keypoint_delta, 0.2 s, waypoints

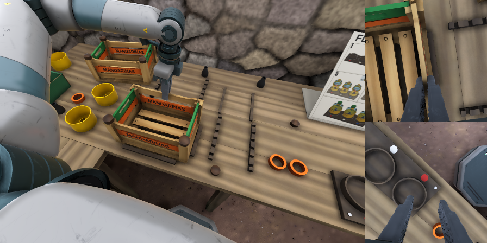R 535 342 54, 0 100 0, -96 0 -29, 46. L -67 438 452, -14 99 4, 31 0 95, 7. Base. Head 24 53. Camera 559, 0 80 59, 100 0 0

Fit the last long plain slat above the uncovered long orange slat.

R500500500500500500500500500 L500512500498500493502500506 B500500500
